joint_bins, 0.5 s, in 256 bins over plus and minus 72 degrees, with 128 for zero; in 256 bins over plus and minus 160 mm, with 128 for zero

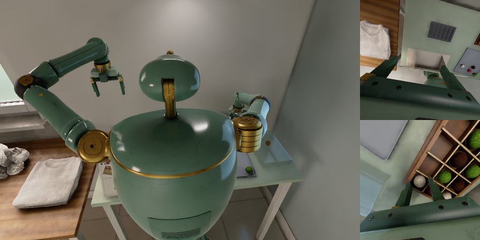R joints 81 39 -107 43 -100 77 -157, 563 -429 53, 0 0 -100, 66 75 0, 43. L joints 137 51 -112 100 160 -121 88, 425 277 433, 0 0 -100, 0 -100 0, 110. Torso joints 414. Base. Camera -433 5 891, 79 -5 -61, -9 -100 -3

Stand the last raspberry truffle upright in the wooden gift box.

141 157 122 191 111 127 165 98 128 128 128 128 128 128 128 255 128 128 128 128
